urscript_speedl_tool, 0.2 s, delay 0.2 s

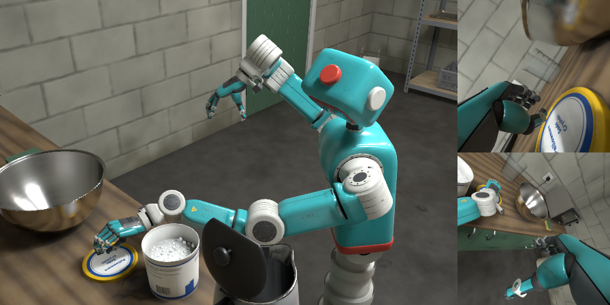R -8 439 941, -1 100 0, -100 -1 4, 63, tips 10 -8 81, 14 69 82, 3 70 83, -8 70 80, -19 69 68. L -263 644 726, -54 77 -36, 69 64 35, 14, tips 11 -23 80, 14 -45 82, 3 -49 82, -8 -50 80, -18 -51 72. Camera 1585, 0 49 87, 100 1 0

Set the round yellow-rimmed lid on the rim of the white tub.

speedl(in_tool([-0.002, -0.003, -0.001, 0.00, 0.00, 0.00]), a=5) # right
rq_move(0) # right
set_thumb([0.000, 0.000, 0.000]) # right
set_index([0.000, 0.000, 0.000]) # right
set_middle([0.000, 0.000, 0.000]) # right
set_ring([0.000, 0.000, 0.000]) # right
set_little([0.000, 0.000, 0.000]) # right
speedl(in_tool([0.003, 0.019, 0.026, 0.00, 0.00, 0.00]), a=5) # left
rq_move(146) # left
set_thumb([0.000, 0.000, 0.000]) # left
set_index([0.000, -0.002, 0.005]) # left
set_middle([0.000, 0.000, 0.000]) # left
set_ring([0.000, 0.000, 0.000]) # left
set_little([0.000, 0.000, 0.000]) # left
